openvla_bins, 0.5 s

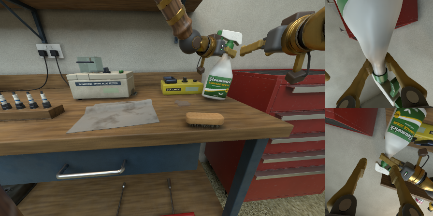R 294 -178 346, 11 -27 96, -99 -3 10, 60. L 276 -225 470, 88 -3 47, -46 -33 83, 22. Camera 1021, -1 -93 -37

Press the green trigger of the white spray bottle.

128 128 128 128 128 128 153 128 131 130 128 128 128 52
